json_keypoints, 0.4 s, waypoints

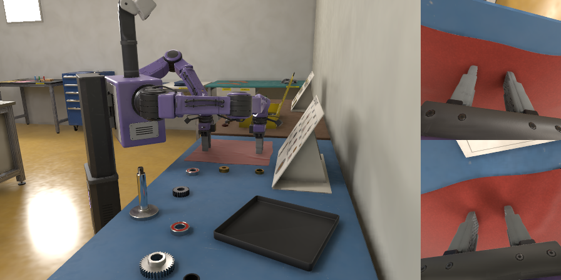R 574 -132 13, 0 0 -100, -61 -79 0, 44. L 376 21 13, 0 0 -100, 61 79 0, 44. Base. Camera -226 -1357 466, 40 88 -27, 91 -42 -2
{"right": {"points": [573.3, -131.9, 133.3, 593.4, -106.8, 13.3, 554.1, -157.6, 13.3]}, "left": {"points": [375.8, 21.3, 133.3, 395.9, 46.4, 13.3, 356.8, -4.5, 13.3]}, "base": [0.0, 0.0, 0.000]}

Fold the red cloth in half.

{"right": {"points": [574.4, -131.8, 130.2, 587.5, -114.7, 10.1, 560.4, -149.8, 10.3]}, "left": {"points": [376.5, 21.4, 130.2, 389.7, 39.2, 10.2, 362.7, 3.9, 10.2]}}
